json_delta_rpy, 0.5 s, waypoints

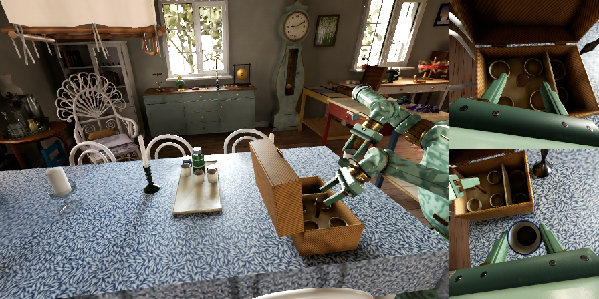R 493 -188 249, 50 2 -86, 6 -100 1, 57. L 687 -18 176, 62 -21 -76, -31 -95 0, 66. Base. Camera 1109 563 683, -8 -89 -44, -99 11 -3

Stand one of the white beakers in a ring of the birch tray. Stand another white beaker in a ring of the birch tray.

{"right": {"position": {"x": 69.2, "y": 46.4, "z": -9.2}, "rotation": {"roll": -0.3, "pitch": -0.3, "yaw": 3.7}, "grip": 0.46}, "left": {"position": {"x": -131.6, "y": 124.6, "z": 73.9}, "rotation": {"roll": 1.9, "pitch": 5.0, "yaw": -15.3}, "grip": 0.73}, "base": {"forward": 0.0, "left": 0.1, "turn_left": 0.0}}
